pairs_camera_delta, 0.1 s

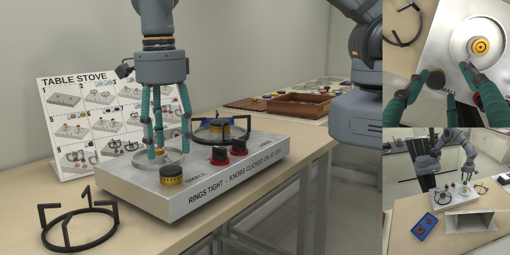R -53 40 684, 4 96 27, -35 -24 91, 69. Camera 356, -5 -96 -27

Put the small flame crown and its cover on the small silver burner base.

position x=+9 y=+11 z=-25 rotation rx=-0.8 ry=-12.6 rz=-3.8
